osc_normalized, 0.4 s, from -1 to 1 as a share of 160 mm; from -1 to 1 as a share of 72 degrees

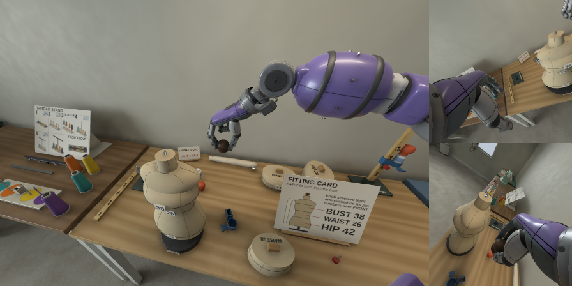R 475 -198 379, 1 0 -100, 69 73 1, 24, tips 14 28 124, 24 67 125, 6 67 125, -10 43 56. L 431 303 441, 0 0 -100, -94 34 0, 66, tips 15 -6 125, 24 -87 125, 6 -88 125, -10 -40 66. Base. Camera 144 -33 645, 76 -31 -57, -38 -93 0

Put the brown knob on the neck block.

[0.012, 0.343, 0.165, 0.003, -0.001, 0.371, 0.80, 0.000, 0.000, 0.000, 0.000, 0.000, 0.000, 0.000, 0.000, 0.000, 0.000, 0.000, 0.000, 0.000, 0.000, 0.000, 0.000, 0.000, 0.000, -0.39, 0.000, 0.000, 0.000, 0.000, 0.000, 0.000, 0.000, 0.000, 0.000, 0.000, 0.000, 0.000, 0.000, 0.000, 0.000]
